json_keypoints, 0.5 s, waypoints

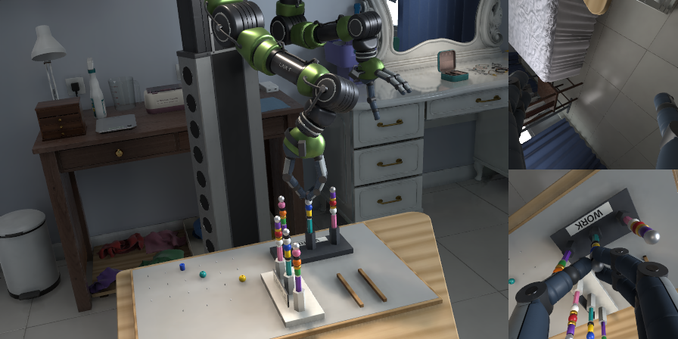R 602 -246 170, 0 0 -100, 73 68 0, 1, tips 0 -10 146, 12 8 147, -12 9 147. L 438 224 246, 66 0 -76, -75 6 -65, 126, tips 0 75 145, 12 -74 147, -12 -74 147. Base. Camera 1452 -957 670, -77 52 -37, 59 81 -9
{"right": {"points": [602.8, -245.6, 290.3, 594.9, -253.0, 170.4, 609.9, -238.9, 170.3], "thumb": [0.0, -9.5, 145.7], "index": [11.5, 7.7, 146.5], "middle": [-11.5, 8.6, 146.8]}, "left": {"points": [359.2, 224.5, 336.7, 382.7, 228.2, 198.3, 492.9, 220.0, 293.9], "thumb": [0.0, 75.2, 145.4], "index": [11.5, -74.1, 146.5], "middle": [-11.5, -74.1, 146.5]}, "base": [0.0, 0.0, 0.000]}

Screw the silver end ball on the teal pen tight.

{"right": {"points": [603.1, -245.3, 291.0, 588.1, -259.3, 171.1, 617.3, -231.8, 170.9], "thumb": [0.0, -19.1, 145.2], "index": [11.5, 18.9, 145.9], "middle": [-11.5, 18.9, 146.3]}, "left": {"points": [359.4, 224.9, 336.7, 382.8, 228.4, 198.3, 493.1, 220.3, 293.7]}}
